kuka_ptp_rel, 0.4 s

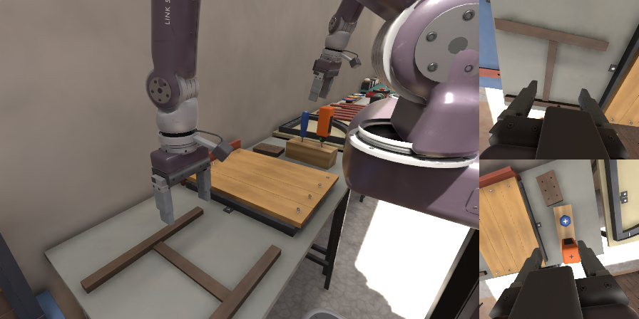R joints 29 7 18 125 15 21 -38, 354 -327 265, 20 -1 -98, -8 -100 -1, 72. L joints 17 44 0 126 1 10 -19, 376 285 134, 1 0 -100, -1 -100 0, 84. Torso joints 788. Base. Camera 59 528 406, 55 -72 -41, -80 -60 -1

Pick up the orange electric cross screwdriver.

R: PTP_REL {A1 6.38, A2 -3.58, A3 2.48, A4 3.38, A5 4.95, A6 -1.54, A7 -10.28}
L: PTP_REL {A1 -0.02, A2 0.07, A3 -0.02, A4 -0.08, A5 -0.04, A6 0.05, A7 0.06}
